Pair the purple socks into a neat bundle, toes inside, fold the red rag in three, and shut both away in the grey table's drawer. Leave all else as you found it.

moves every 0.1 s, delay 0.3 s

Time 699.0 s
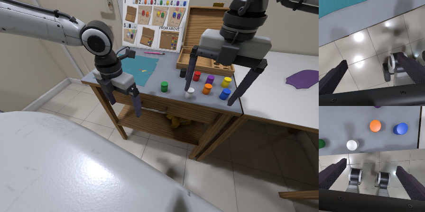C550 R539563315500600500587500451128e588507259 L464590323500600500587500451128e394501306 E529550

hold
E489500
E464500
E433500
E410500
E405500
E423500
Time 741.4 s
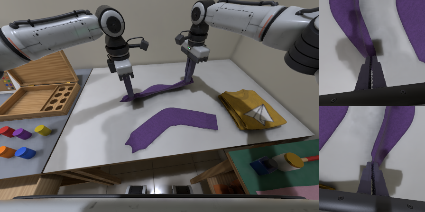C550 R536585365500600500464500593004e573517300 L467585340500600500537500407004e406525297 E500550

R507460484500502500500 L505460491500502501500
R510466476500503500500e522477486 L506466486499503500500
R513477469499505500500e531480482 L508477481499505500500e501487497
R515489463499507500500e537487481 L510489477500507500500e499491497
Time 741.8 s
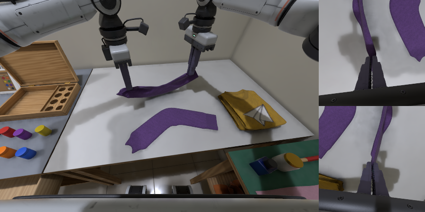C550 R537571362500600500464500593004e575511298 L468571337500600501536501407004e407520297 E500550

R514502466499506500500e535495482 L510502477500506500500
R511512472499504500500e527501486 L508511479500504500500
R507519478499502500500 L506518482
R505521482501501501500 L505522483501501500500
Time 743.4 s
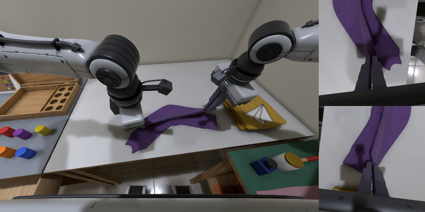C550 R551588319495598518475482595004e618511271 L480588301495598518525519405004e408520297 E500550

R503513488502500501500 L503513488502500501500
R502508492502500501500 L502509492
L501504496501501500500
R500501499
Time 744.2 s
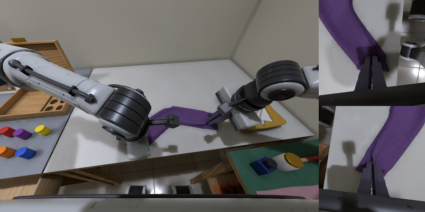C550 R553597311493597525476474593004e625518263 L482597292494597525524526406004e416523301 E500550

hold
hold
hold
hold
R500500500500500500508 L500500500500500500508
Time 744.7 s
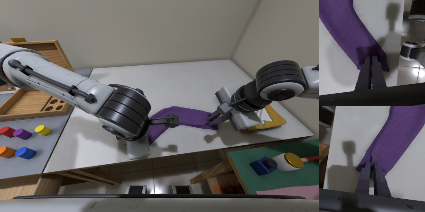C550 R553597311493597525476474593022e625518264 L482597293494597525524526406011e416523301 E500550

R501499499 L501499499
R502497497500500500504 L501497497500500500504
R502493493499500500500 L502493493
R502489490498500499500 L503489490498500500500
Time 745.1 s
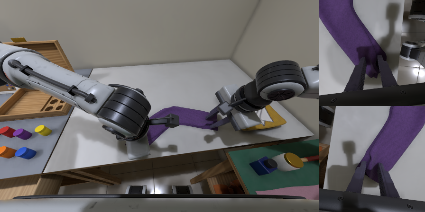C550 R553597311493597525476474593030e625518264 L482597293494597525524526406030e416523301 E500550

R503483490496501498500e499489497 L502482490495499499500
R503476492493502498505e497485499 L500476492493497498505
R503476496492506499500 L497477497493493497500
R503482499493510500504 L494482502494490497504
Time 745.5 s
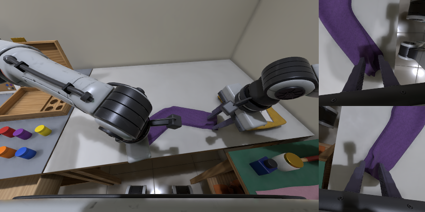C550 R554594308494597524476475594034e626518262 L483594290494597524524525406034e417522301 E500550

R502489502496514500500 L491489506496486498500
R502494504498516500503 L488494508498483499503
R503497504498517501500 L488497509500482499500
R504498504499517501503 L488498508500483499503
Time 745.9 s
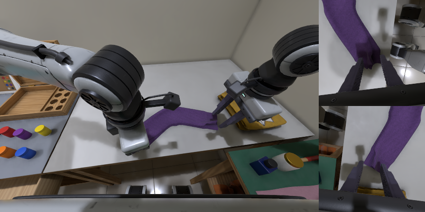C550 R555585306497599514484486598043e624512262 L482585288496599514534514407043e412519298 E500550

R504498505499517501500 L488498508500483499500
R503497505499517501503e496494502 L487497509500482498503
R503497504499517501500 L487497509500482498500
R503497504499517500504 L488497509499483499504
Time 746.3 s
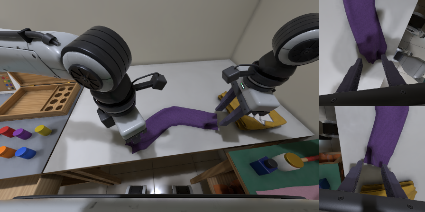C550 R556583307499599512509488599049e623511263 L476583292495599511557512419049e406518296 E500550

R503498504499517500500 L489497509499483499500e489498493
R503498504499517501503 L488497508500482499503e489496492
R503497504499517501500 L488498508500482499500
R503497504499517501503 L488498509499483499503
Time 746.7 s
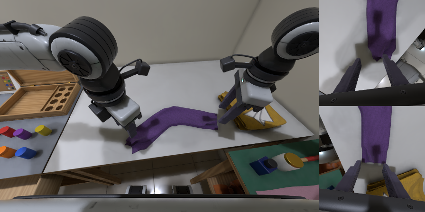C550 R558581310501599510538490592056e621509264 L470581296494600508579509440056e398518292 E500550

R503497504499517501500 L488497509499483499500
R503497504499517501503 L488497508500483499504
R503497504499517501500e497495501 L488497508500482499500
R503497504498517501504 L488497509500482499503
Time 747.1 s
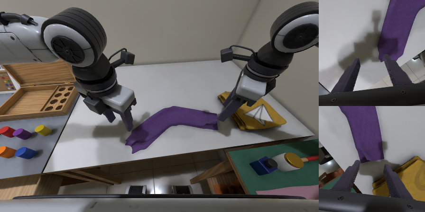C550 R559580311502600508558492581062e621508265 L466580300494600506592507460062e395518289 E500550

R503497504499517501500 L488497509500483498500
R503498504499516501503 L488498509499483498503
R502497504499517501500 L488498508499483499500
R502498504499517501503 L488497509500482499503
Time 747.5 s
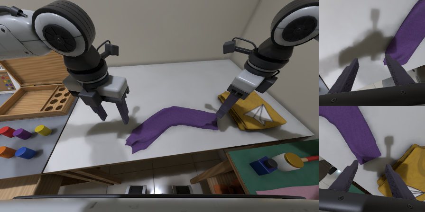C550 R561579313502600505580495560069e620507265 L460579304495600504599505490069e389519285 E500550

R503498504499517501500 L488497509500482499500
R503497504498517501504e497495501 L488497509500483499504
R502497504498517501500 L489497508500483499500
R502497505499517501500 L488497508500483499500
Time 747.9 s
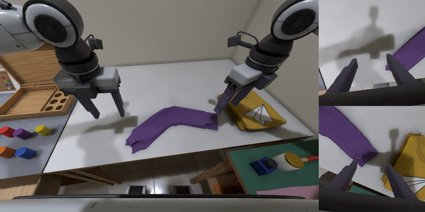C550 R562578315502600504591497540075e620506266 L455578307497600502599503514075e386519283 E500550

R503498504499516500500 L488498509499483499500e494497493
R503498504499515500500 L489498508499484499500
R502498503500512501500 L492497507500487499500
R501498502500508501500 L495498504500491499500
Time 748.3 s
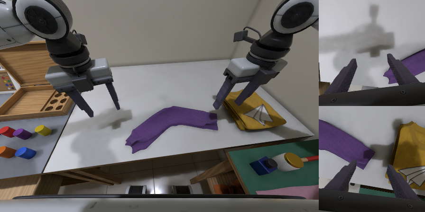C550 R563576317500600501599499515079e619505266 L450577311498600501592501539079e383520280 E500550

R501499501500505500500 L497499502
L499500501500499500500
hold
hold
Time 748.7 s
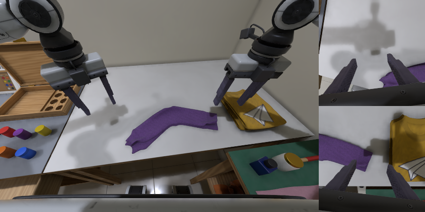C550 R564576318500600500600500496079e619505266 L446576314500600500582500557079e381519278 E500550

R492502500
R484505500
R472508500
R462511500e477491521
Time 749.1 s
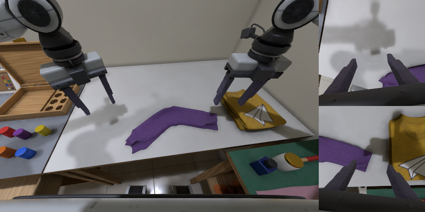C550 R563576318500600500600500494079e618505267 L446576314500600500582500558079e381519278 E500550

R457514500e472492525
R456514500e470495526
R459516500e471498523
R465518500e474501520
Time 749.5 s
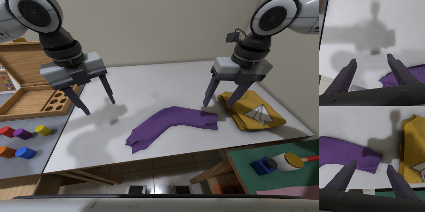C550 R552579318500600500600500495079e612502273 L446576314500600500582500558079e381519278 E500550

R477521500e482505515
R488521501e491507510 L500500500
R496518500e498507505
R499513500
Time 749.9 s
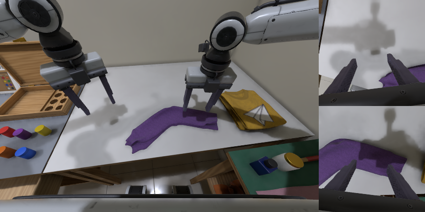C550 R535586318501600500600499495079e599501284 L446576314500600500582500558079e382519278 E500550

hold
hold
hold
R500509500
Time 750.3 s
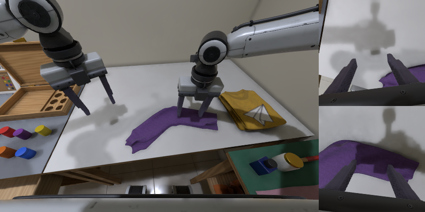C550 R531594318500600500600500495079e596504287 L446576314500600500582500558079e381519278 E500550

R500516500
R500514500
R500508500500500500487
R497504500
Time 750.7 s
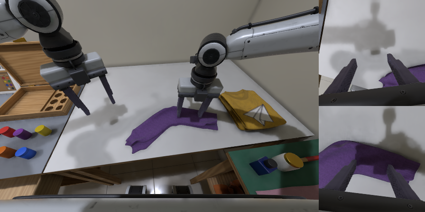C550 R531596318500600500600500495079e596505288 L446576314500600500582500558079e381519278 E500550

R493502501500500500490
R491502500499500500490
R491502500499500500490
R491502500500500500490
